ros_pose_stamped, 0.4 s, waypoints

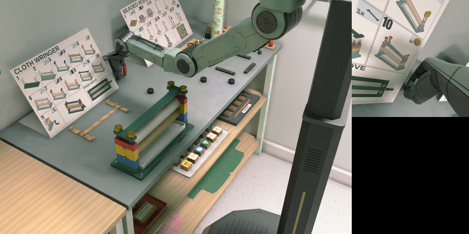R 804 -242 40, -5 -3 -100, 80 -60 -2, 5, tips 19 39 149, 21 73 151, 8 52 78, -13 50 70. Base. Camera -129 1196 1119, 32 -72 -62, -91 -41 0
pose: {position: {x: 0.8038, y: -0.2418, z: 0.0404}, orientation: {x: 0.895, y: 0.446, z: -0.030, w: 0.004}}
gripper: {position: 0.0046}
thumb: {thumb_x: 0.0194, thumb_y: 0.0389, thumb_z: 0.1485}
index: {index_x: 0.0210, index_y: 0.0727, index_z: 0.1505}
middle: {middle_x: 0.0081, middle_y: 0.0525, middle_z: 0.0777}
ring: {ring_x: -0.0133, ring_y: 0.0496, ring_z: 0.0697}
base: {forward: 0.0000, left: 0.0000, turn_left: 0.000}

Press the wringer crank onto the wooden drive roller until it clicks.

pose: {position: {x: 0.7660, y: -0.2327, z: 0.0896}, orientation: {x: 0.875, y: 0.474, z: 0.057, w: -0.082}}
gripper: {position: 0.0000}
thumb: {thumb_x: 0.0205, thumb_y: 0.0516, thumb_z: 0.1444}
index: {index_x: 0.0231, index_y: 0.0584, index_z: 0.1462}
middle: {middle_x: 0.0081, middle_y: 0.0534, middle_z: 0.0761}
ring: {ring_x: -0.0133, ring_y: 0.0505, ring_z: 0.0676}
